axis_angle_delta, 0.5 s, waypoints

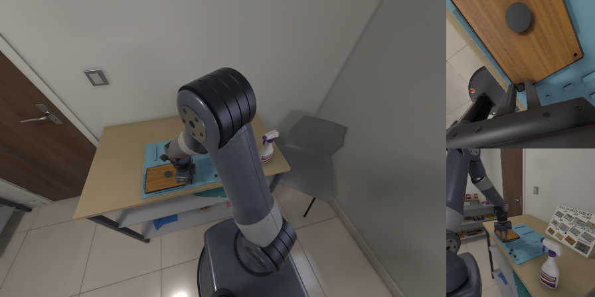R 381 205 36, 1 0 -100, 96 -27 1, 19. Base. Camera 15 135 675, 61 -16 -77, -25 -97 0

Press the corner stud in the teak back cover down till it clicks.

position: 0.0 0.0 0.8; rotation: 0.18 0.98 0.10 0.3; gripper: 2.0
